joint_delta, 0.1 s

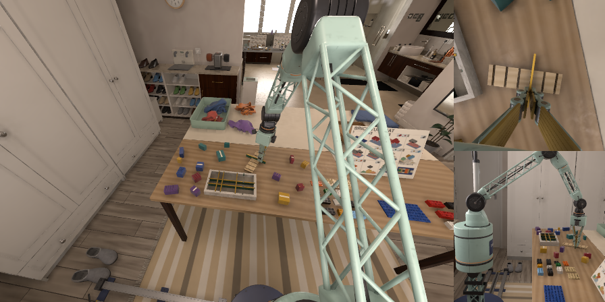R joints -6 50 100 0 30 -60, 827 89 38, 0 0 -100, 92 -40 0, 4. Torso joints 147. Base. Camera 63 221 783, 73 10 -67, 13 -99 0

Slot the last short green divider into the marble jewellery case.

R500496500500504500496 B500500500
